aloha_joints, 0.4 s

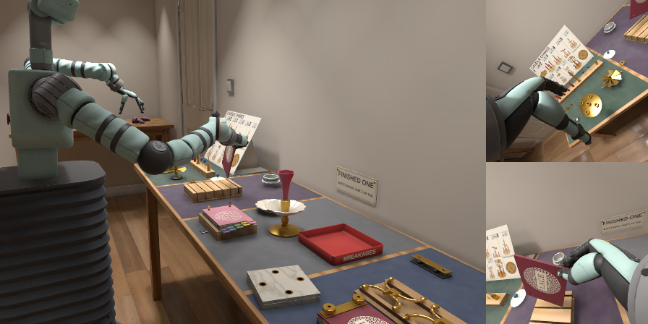R joints 45 41 -31 86 67 -45 88, 633 -129 1015, 21 84 -49, 95 -30 -11, 0, tips 13 33 104, 18 43 105, 7 44 104. L joints -67 100 72 123 100 -61 51, 379 414 1104, 0 0 -100, -100 0 0, 81, tips 13 10 103, 18 -89 104, 3 -90 105. Torso joints 297. Base. Camera -22 -1409 1289, 46 86 -23, 88 -47 0
[-1.171, 1.738, 1.255, 2.152, 1.742, -1.058, 0.888, 1.00, 0.013, 0.010, 0.103, 0.018, -0.089, 0.104, 0.003, -0.090, 0.105, 0.784, 0.715, -0.548, 1.505, 1.163, -0.791, 1.543, 0.00, 0.013, 0.033, 0.104, 0.018, 0.043, 0.105, 0.007, 0.044, 0.104, 0.297, 0.000, 0.000, 0.000]

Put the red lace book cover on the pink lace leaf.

[-1.171, 1.740, 1.255, 2.150, 1.742, -1.058, 0.888, 1.00, 0.013, 0.010, 0.103, 0.018, -0.089, 0.104, 0.003, -0.090, 0.105, 0.545, 0.933, -0.428, 1.701, 1.328, -0.884, 1.948, 0.00, 0.018, 0.063, 0.087, 0.015, 0.021, 0.093, 0.004, 0.034, 0.098, 0.297, 0.000, 0.000, 0.000]
